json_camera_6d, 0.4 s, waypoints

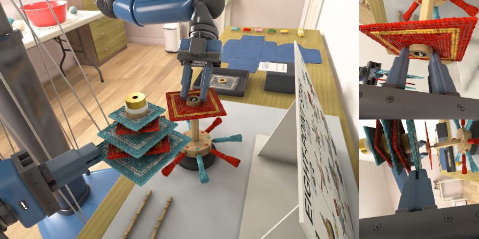R -143 56 385, 74 -43 52, 6 80 59, 3. L 32 -56 536, -17 98 -12, 95 13 -26, 32. Base. Camera 473, -6 -80 -59
{"right": {"position": [-0.143, 0.056, 0.385], "rotation": [0.674, 0.407, -0.617, 0.057, 0.803, 0.593], "gripper": 0.003}, "left": {"position": [0.032, -0.056, 0.536], "rotation": [0.243, 0.157, 0.957, 0.955, 0.134, -0.265], "gripper": 0.032}, "base": [0.000, 0.000, 0.000]}

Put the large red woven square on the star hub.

{"right": {"position": [-0.143, 0.056, 0.384], "rotation": [0.673, 0.406, -0.618, 0.061, 0.803, 0.593], "gripper": 0.000}, "left": {"position": [0.035, -0.018, 0.564], "rotation": [0.243, 0.157, 0.957, 0.955, 0.132, -0.265], "gripper": 0.000}, "base": [0.000, 0.000, 0.000]}
